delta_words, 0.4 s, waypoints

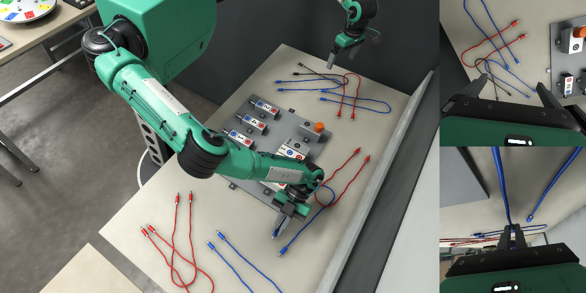R 181 916 309, -40 70 -59, 82 -1 -57, 11. L 474 747 928, -1 100 0, -86 -1 -51, 110. Base. Camera 956, 0 82 57, 100 1 0

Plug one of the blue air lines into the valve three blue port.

R right 2 up 104 away 46 tipaway 22 cw 1 tipright 15 close 11 L left 1 up 1 away 1 tipaway 0 B500500500
